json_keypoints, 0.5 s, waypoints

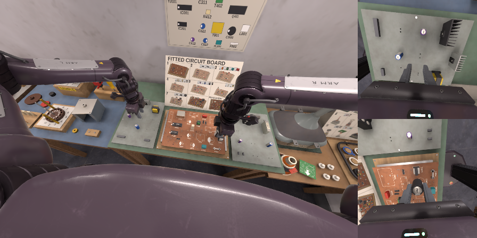R 393 -143 113, 0 0 -100, -100 0 0, 29. L 465 284 69, 0 -1 -100, 100 0 0, 30. Base. Camera 123 11 634, 51 8 -86, 15 -99 0
{"right": {"points": [393.3, -142.6, 232.6, 417.5, -142.8, 112.5, 368.9, -143.0, 112.6]}, "left": {"points": [465.5, 285.3, 189.1, 489.9, 284.3, 69.0, 439.9, 284.2, 69.2]}, "base": [0.0, 0.0, 0.000]}

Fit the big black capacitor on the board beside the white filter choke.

{"right": {"points": [381.5, -122.7, 209.5, 400.8, -122.6, 89.5, 362.1, -122.8, 89.5]}, "left": {"points": [472.7, 373.4, 171.5, 498.0, 373.4, 51.6, 448.0, 373.2, 51.5]}}
